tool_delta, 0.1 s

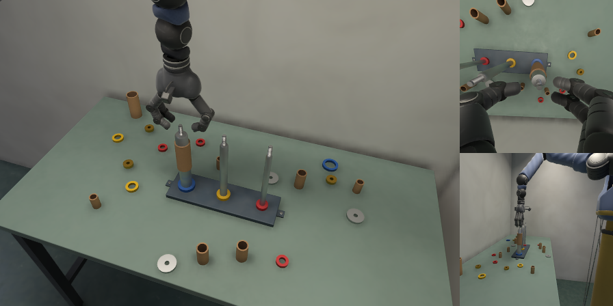R -114 590 688, -1 100 0, -95 -1 30, 54, tips 0 -38 163, 15 38 165, -15 38 165. Base. Camera 859, 2 71 71, 100 -2 0

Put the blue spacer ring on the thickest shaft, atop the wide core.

R483471470500501500500t500500500i500500500m500500500 B500500500
